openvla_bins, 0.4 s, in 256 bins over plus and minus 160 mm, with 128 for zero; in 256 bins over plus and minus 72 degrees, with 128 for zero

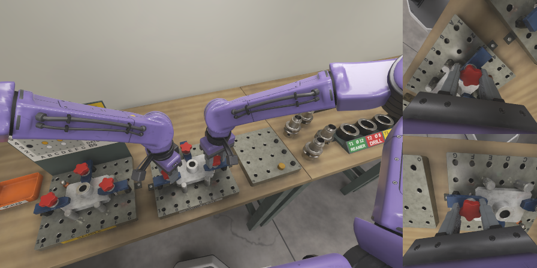R 47 89 600, 0 65 76, -85 40 -33, 40. L -105 126 568, 0 65 76, -76 -49 42, 40. Base. Camera 588, 0 -65 -76

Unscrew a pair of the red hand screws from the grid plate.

128 128 128 129 70 61 1 128 128 128 128 70 60 82 128 128 128
